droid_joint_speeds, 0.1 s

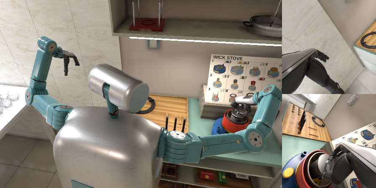R joints 75 65 -38 56 99 -93 -64, 517 -518 191, 0 0 -100, 60 80 0, 4, tips 17 33 107, 18 59 108, 6 45 62. L joints 68 67 -2 107 74 -115 18, 432 449 357, 0 0 -100, -100 0 0, 96, tips 15 12 123, 21 -106 124, 4 -106 125. Torso joints 271. Base. Camera -368 -271 940, 74 26 -62, 32 -95 -2

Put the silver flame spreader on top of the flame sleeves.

[-0.07, 0.01, 0.01, 0.02, 0.02, 0.05, -0.02, 1.00, 0.000, 0.000, 0.000, 0.000, 0.000, 0.000, 0.000, 0.000, 0.000, 0.00, 0.00, 0.00, 0.00, 0.00, 0.00, 0.00, 0.00, 0.000, 0.000, 0.000, 0.000, 0.000, 0.000, 0.000, 0.000, 0.000, 0.000, 0.000, 0.000, 0.00]
